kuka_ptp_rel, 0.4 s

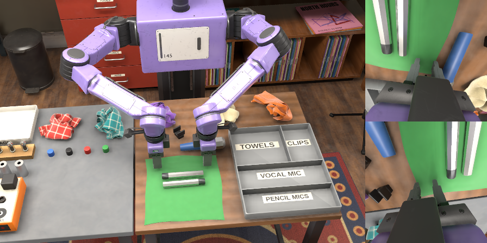R joints 104 32 70 89 -49 -94 -8, 529 -125 20, 0 0 -100, 100 0 0, 33. L joints 113 13 55 80 -36 -82 -12, 534 46 19, 0 1 -100, -100 -1 0, 33. Torso joints 616. Base. Camera 1461 -80 1177, -69 4 -72, 8 100 -2

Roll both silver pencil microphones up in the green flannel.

R: PTP_REL {A1 -0.42, A2 -0.24, A3 -0.08, A4 -0.50, A5 -0.32, A6 0.33, A7 -0.37}
L: PTP_REL {A1 -0.49, A2 -0.32, A3 -0.07, A4 -0.65, A5 -0.12, A6 0.12, A7 -0.28}
